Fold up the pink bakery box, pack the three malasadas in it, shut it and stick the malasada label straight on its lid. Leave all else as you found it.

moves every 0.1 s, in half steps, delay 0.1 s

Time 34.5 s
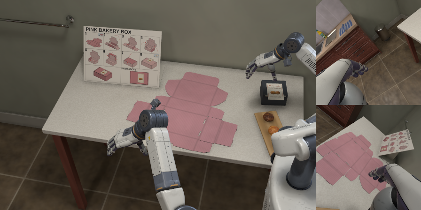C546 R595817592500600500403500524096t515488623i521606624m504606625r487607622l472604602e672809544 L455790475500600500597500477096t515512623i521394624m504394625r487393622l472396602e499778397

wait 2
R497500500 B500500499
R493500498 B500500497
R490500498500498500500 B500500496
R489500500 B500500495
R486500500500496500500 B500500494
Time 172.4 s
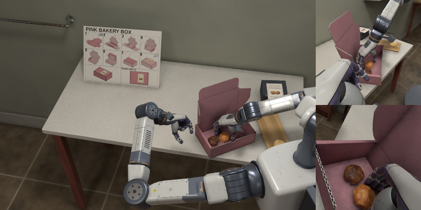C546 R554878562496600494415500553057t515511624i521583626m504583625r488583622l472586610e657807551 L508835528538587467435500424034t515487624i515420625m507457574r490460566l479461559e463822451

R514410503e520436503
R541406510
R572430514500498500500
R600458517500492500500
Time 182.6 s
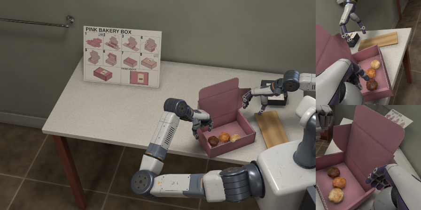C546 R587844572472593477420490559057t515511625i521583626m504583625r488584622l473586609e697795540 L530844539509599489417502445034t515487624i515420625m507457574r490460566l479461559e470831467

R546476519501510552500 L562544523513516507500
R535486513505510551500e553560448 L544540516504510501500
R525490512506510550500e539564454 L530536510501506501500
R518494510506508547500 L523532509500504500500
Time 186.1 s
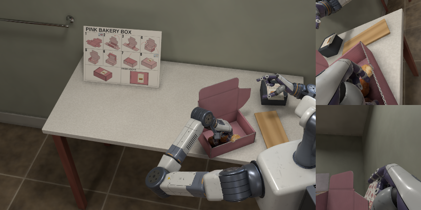C546 R596830591405524480469421553041t515508625i515586626m506544574r490540567l479539560e691852521 L549870546498600499408498460027t515483624i515424625m506457574r490460566l479461559e481844476

R488488531504484513500t500503500i500497500m500500499r500501499l501500500e432498536 L500528500
R490490524504486510500t500503500i500497500m500500501e444492529 L500522500499500501500
R491494514504488507500i500501500m500500501r500500501l500500501e453492523 L500518500
R484498504503488506500i500499500e457496516 L500516500
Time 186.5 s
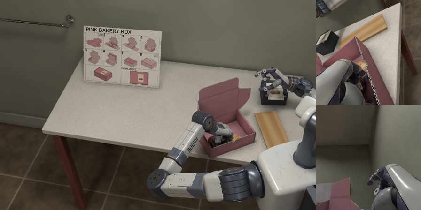C546 R594827597406515470471417547033t515514624i515582626m506544574r490541566l479539559e676852528 L549876546496600499408496460029t515484624i515423625m506457574r490460566l478461560e482846475

R469498494503490503500e455504511 L500514500
R454498487501490501500e449510505 L499514499
R441500479501492501500e450510501 L499512499
R439500478503494500500 L500512500
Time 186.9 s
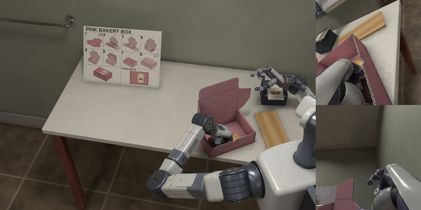C546 R588826596408514463470415543033t515514625i515581626m506544574r490540566l479539560e667853530 L549879546496600498408496460029t515484624i515423625m506457574r490460566l478461560e483847475

R444500479504494499500 L500512500
R448500484504496499500 L500514500
R446500485506496497500 L499516499
R448500484506496494500 L499518499i500497501
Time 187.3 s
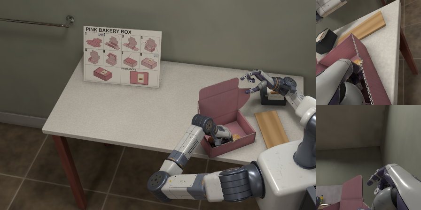C546 R576826591410515459468414540033t515514625i515581626m506544574r490540566l479539560e659853531 L550880546497600499408497460029t515484624i515424625m506457574r490460566l478461560e483847474

R448498484506496494500e486492508
R458500488504498496500e494492508 Li500496501
Re499496504 L496518499
Li500495501
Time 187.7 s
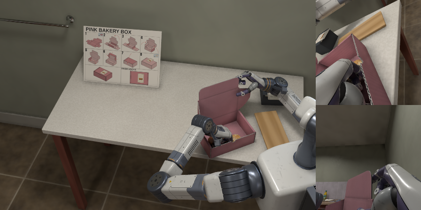C546 R566826587412519457464414535033t515514625i515581626m506544574r490540566l479539560e655852532 L550880546498600500408498460028t515484624i515425625m506457574r490460566l478461560e483847474

R500502503 Li500495501
Li500494501
hold
hold
R497502506 L499518499i499494501
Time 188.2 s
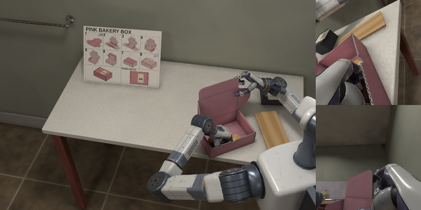C546 R566826587412520458464414535033t515514625i515581626m506544574r490540566l479539560e655852532 L550880546498600500408498460029t515484624i515424625m506457574r490460566l478461560e483847474

Li499493501
R499502504
hold
Li500492501
R500502506504500499500
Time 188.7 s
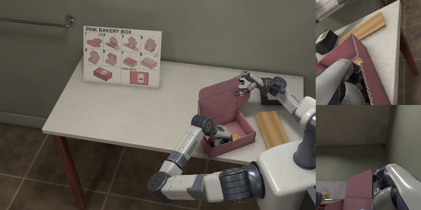C546 R565826587412520458464414535033t515514625i515581626m506544574r490540566l479539560e655852533 L550880546498600500408498460029t515484624i515424625m506457574r490460566l478461560e483847474

R499500504521496496500
R499496501540492498500 Li500491501
R500496494552494505500
R504500487556496515500
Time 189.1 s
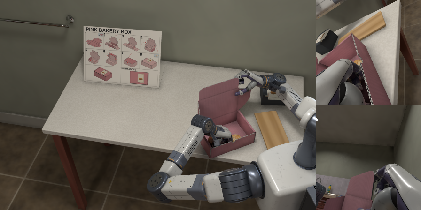C546 R565826587413528460462409517033t515514625i515581626m506544574r490540566l479539560e653848535 L549880546498600500408498460029t515484624i515424625m506457574r490460566l478461560e482847474

R507504485558498519500
R507508485558498522500
R507516485559500523500t496500500e496500499 Li499491501
R507522485559506526500t492499500i501499500e502510493 Li499490501
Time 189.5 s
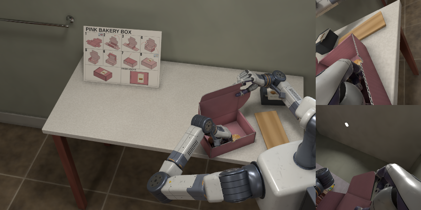C546 R567826584409530471476406478033t521514625i514581626m506544574r490540566l479539560e650847536 L549880546498600500408498460029t515484624i515423625m506457574r490460566l478461560e482847474

R507530485562516529500t491498499
R507538485563526533500t490496499i502497500
R506544489548530532500t489493499
R504546496529530527500t489489500i503496500 Li500490500
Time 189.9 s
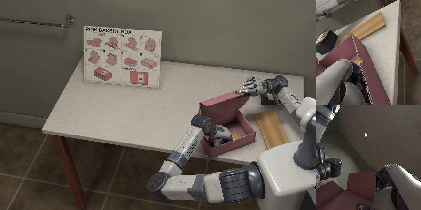C546 R569830581402518495488419442026t519522623i514582625m506544574r490540566l479539560e652853531 L549880546498600500408498460029t515484624i515423626m506457574r490460566l478461560e482847474

R501548501511528517500t489486500
R499546504497526511500t490485500
R497544508486522505500t492484500i502495499
R494542511480516500500t494486500
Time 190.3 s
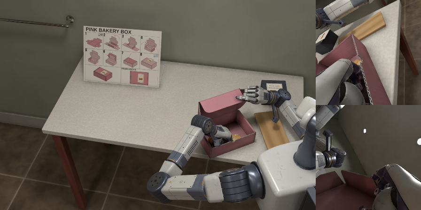C546 R569837580401506515486421441032t512516624i515583625m506544574r490540566l479539560e653864520 L549880546498600500408498460029t515484624i515423625m506457574r490460566l478461560e482847474

R496530510483510497500t497489500i502493500e510514482
Rt502497500i501495500
R500506506497498497500t505510500i500491500m500500499r500500499l500500499 Li501490500
R501496504503494497500t505522498i501481498m500500497r500500497l501500497
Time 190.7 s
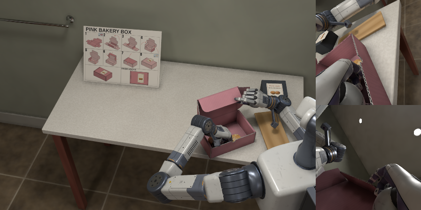C546 R569841581402508520482416449038t511510624i516583625m506544574r490540566l479539560e654867516 L549880546498600500408498460030t515484624i515422625m506457574r490460566l478461560e482847474

R508482503509490497500t505532494i502470494
R517472503507486496500t502494500i500502500m500500501r500500501l500500501
R528472512495480489500t500483502i499512501l500500502 Li500491501
R536474520482476481500i499518502
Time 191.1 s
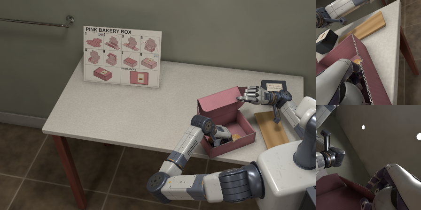C546 R571836581401510512485419444017t516526623i516573625m506544573r490540565l479539559e655864520 L549880546498600500408498460030t515484624i515422625m506457574r490460566l478461560e482847474

R541472525469476483500i500508500m500500501 Li500491501
R544472525459480487500
R549480519441492494500i500499500
R551488512432502496500i500496500e550522471
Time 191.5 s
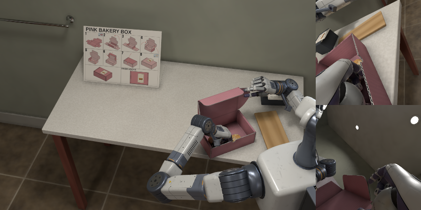C546 R580831584403521493483409462036t515513624i515586625m506544574r490540566l479539560e659857528 L549880546498600500408498460030t515484624i515422625m506457574r490460566l478461560e482847474

R535498505452504499500i500495500e540520472 Li499491501
R513500504482502501500
Ri500498500
hold
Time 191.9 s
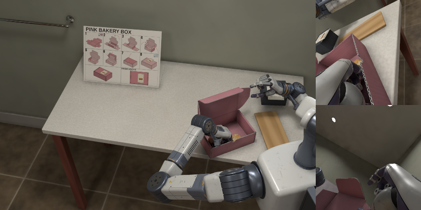C546 R586830585403519489482402489034t515513624i515581625m506544574r490540566l479539560e666860523 L549880546498600500408498460029t515484624i515423626m506457574r490460566l478461560e482847474

R503504503494502500500
R518508507470502493500
R530516513444502485500
R534524520431500483500
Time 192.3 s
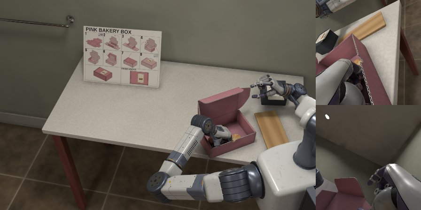C546 R588830585403521487478402503034t515513624i515581625m506544574r490540566l479539560e668861522 L549880546498600500408498460030t515484624i515422626m506457574r490460566l478461560e482847474

R529530527429498485500e552492491
R519540543427498488500e538484505 Li500491500
R512552555425498489500e520482512
R501558547427500490500e514486509
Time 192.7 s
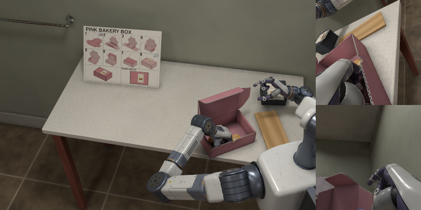C546 R593837591406521475469419550034t515513624i515581625m506544574r490540566l479539560e678859520 L549880546498600500408498460030t515484624i515422626m506457574r490460566l478461560e482847474

R491558531431504489500
R480550511438506485500
R470540498449508479500 Li499491500
R465520484469510477500
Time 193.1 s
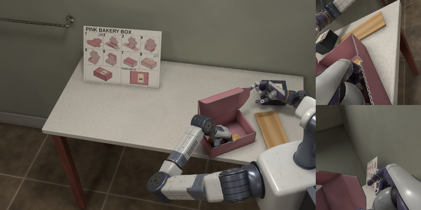C546 R591848596406515468465454582034t515513624i515581625m506544574r490540566l479539560e681857521 L549880546498600500408498460030t515484624i515422625m506457574r490460566l478461560e482847474

R469504474489510477500
R486498460497510486500
R503500452499510496500
R509504444499512504500e547506457
